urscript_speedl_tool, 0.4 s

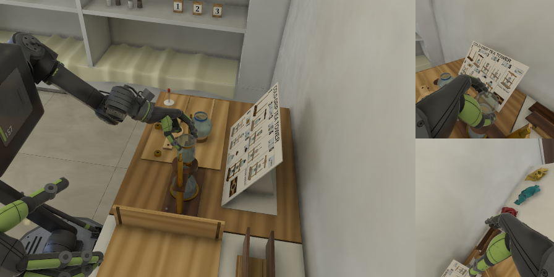R -154 393 246, 73 29 63, 54 33 -78, 96, tips 15 -12 123, 21 106 124, 4 106 125, -13 107 122, -28 104 102. L -21 662 703, 55 71 -44, -62 -1 -79, 52, tips 16 -14 125, 24 -80 125, 7 -81 125, -10 -43 56, -22 -42 51. Base. Camera 1699, 5 68 73, 100 -7 0

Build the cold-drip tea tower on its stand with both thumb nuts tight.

speedl(in_tool([0.000, 0.000, 0.000, 0.00, 0.00, 0.00]), a=5) # right
rq_move(0) # right
set_thumb([0.000, 0.000, 0.000]) # right
set_index([0.000, 0.000, 0.000]) # right
set_middle([0.000, 0.000, 0.000]) # right
set_ring([0.000, 0.000, 0.000]) # right
set_little([0.000, 0.000, 0.000]) # right
speedl(in_tool([-0.023, 0.001, 0.014, 0.01, 0.00, 0.02]), a=5) # left
rq_move(156) # left
set_thumb([0.000, 0.000, 0.000]) # left
set_index([0.000, 0.000, 0.000]) # left
set_middle([0.000, 0.000, 0.000]) # left
set_ring([0.000, 0.000, 0.000]) # left
set_little([0.000, 0.000, 0.000]) # left
set_base([0.000, 0.000, 0.000])
